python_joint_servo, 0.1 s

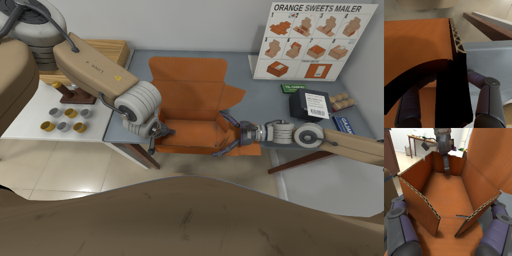R joints 41 50 -84 99 -12 28 118, 311 -76 843, 6 97 -24, 99 -2 16, 126, tips 0 -82 140, 0 88 137. L joints 94 5 -124 121 -67 -32 114, 323 137 804, 32 0 -95, 1 100 0, 8, tips 0 15 128, 0 -10 128. Torso joints 487. Base. Head 3 63. Camera 81 0 1337, 45 2 -89, 4 -100 0
right.servo_j([0.722, 0.874, -1.471, 1.729, -0.214, 0.491, 2.055])
right.gripper.move(0.126)
right.move_thumb(0.000, -0.082, 0.140)
right.move_index(0.000, 0.088, 0.137)
left.servo_j([1.643, 0.092, -2.158, 2.116, -1.171, -0.551, 1.989])
left.gripper.move(0.008)
left.move_thumb(0.000, 0.015, 0.128)
left.move_index(0.000, -0.010, 0.128)
torso.move(0.487)
base.move(0.000, 0.000, 0.000)
head.move(0.044, 1.103)

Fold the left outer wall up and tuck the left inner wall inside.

right.servo_j([0.726, 0.872, -1.471, 1.730, -0.217, 0.491, 2.052])
right.move_thumb(0.000, -0.060, 0.148)
right.move_index(0.000, 0.049, 0.149)
left.servo_j([1.604, 0.072, -2.188, 2.084, -1.166, -0.605, 1.993])
left.gripper.move(0.007)
left.move_thumb(0.000, 0.014, 0.127)
left.move_index(0.000, -0.009, 0.128)
torso.move(0.486)
